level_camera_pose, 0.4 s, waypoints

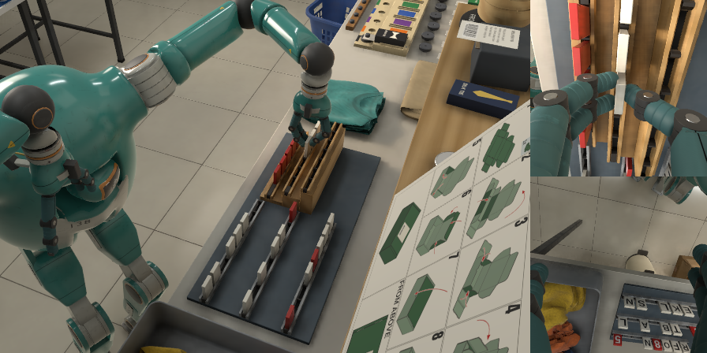R -348 713 630, 0 100 1, 14 -1 99, 126, tips 0 -75 146, 12 74 147, -12 74 147. L 108 859 1004, -2 100 2, 93 3 -37, 3, tips 0 11 145, 12 -8 147, -12 -9 146. Camera 963, 0 70 71, 100 0 0
R413678407500600501514499599126t500500500i500500500m500500500 L527715501498600502593503463003t500500500i500500500m500500500

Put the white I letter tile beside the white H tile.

R413678407500600500515500599126 L527717501498600502593503463000t500492497i500506497m500505497
